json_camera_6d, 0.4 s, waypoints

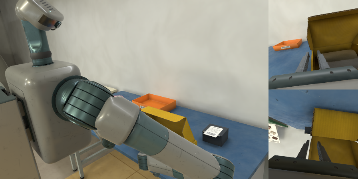R 242 289 1073, 74 -8 67, -67 -18 72, 36. L 58 246 1265, 73 -9 68, 68 16 -71, 36. Base. Camera 751, -11 -95 -31
{"right": {"position": [0.242, 0.289, 1.073], "rotation": [-0.060, 0.981, 0.186, -0.672, -0.177, 0.719], "gripper": 0.036}, "left": {"position": [0.058, 0.246, 1.265], "rotation": [0.049, -0.983, -0.177, 0.680, 0.162, -0.715], "gripper": 0.036}, "base": [0.000, 0.000, 0.000]}

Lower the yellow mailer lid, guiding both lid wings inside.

{"right": {"position": [0.254, 0.269, 1.065], "rotation": [-0.073, 0.997, -0.029, -0.747, -0.035, 0.664], "gripper": 0.036}, "left": {"position": [0.054, 0.223, 1.272], "rotation": [0.269, -0.945, -0.188, 0.583, 0.315, -0.749], "gripper": 0.036}, "base": [0.000, 0.000, 0.000]}
